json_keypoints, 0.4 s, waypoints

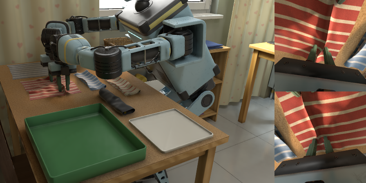R 554 -93 13, 0 1 -100, 99 14 0, 24. L 531 34 13, 0 0 -100, -99 -16 0, 24. Base. Camera 679 1203 506, -37 -84 -40, -92 38 5
{"right": {"points": [554.7, -95.0, 133.4, 532.3, -96.7, 13.4, 576.1, -90.2, 13.3]}, "left": {"points": [531.2, 33.8, 133.4, 509.4, 30.9, 13.4, 552.9, 37.8, 13.4]}, "base": [0.0, 0.0, 0.000]}

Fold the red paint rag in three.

{"right": {"points": [555.0, -94.6, 129.3, 534.6, -96.9, 9.5, 572.8, -91.0, 9.1]}, "left": {"points": [532.5, 33.1, 129.4, 512.9, 32.0, 9.5, 550.5, 37.9, 9.4]}, "base": [-0.6, 0.1, 0.000]}
